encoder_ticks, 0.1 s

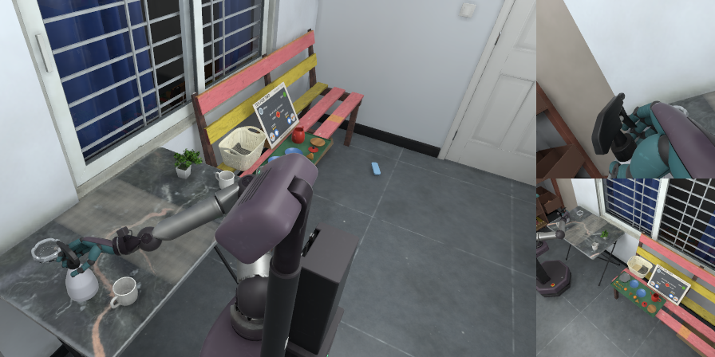R joints 57 76 77 112 -27 -14 15, 601 161 865, 21 91 -35, 97 -13 22, 40, tips 15 18 124, 21 81 125, 4 65 126, -13 64 122, -28 71 110. Torso joints 503. Base. Camera -186 523 1771, 33 -71 -62, -88 -47 7
2694,2911,2924,3324,1740,1888,2220,40,15,18,124,21,81,125,4,65,126,-13,64,122,-28,71,110,503,0,0,2048

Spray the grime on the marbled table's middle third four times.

2694,2911,2924,3324,1740,1887,2220,37,15,22,124,21,79,125,4,64,125,-13,68,122,-28,70,110,503,0,0,2048
